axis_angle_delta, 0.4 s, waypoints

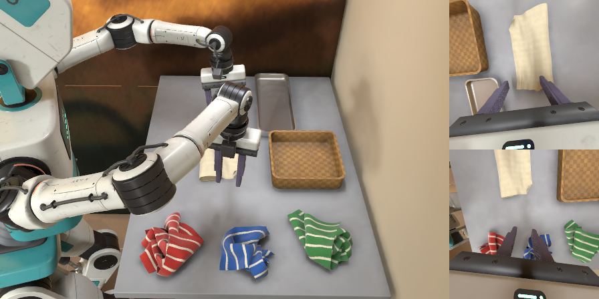R 505 -186 126, -2 5 -100, 85 -52 -4, 40. L 606 112 71, 6 -14 -99, -95 30 -10, 85. Base. Camera 249 -898 938, 24 69 -68, 95 -32 0

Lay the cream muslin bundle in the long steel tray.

right position: -3.8 -5.1 2.5; rotation: -0.74 -0.30 0.60 4.2
left position: -6.0 -4.1 0.0; rotation: 0.90 0.43 0.03 6.9
